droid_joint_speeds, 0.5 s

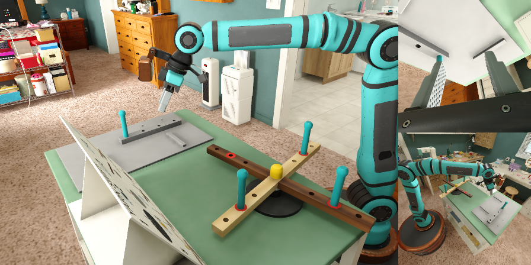R joints 50 7 85 3 63 -8, 562 -570 190, 31 -29 -90, 68 73 0, 51. Camera 1105 103 555, -63 -60 -48, -68 73 -3

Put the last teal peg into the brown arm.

[0.11, 0.35, -0.40, -0.09, 0.03, 0.19, 0.54]
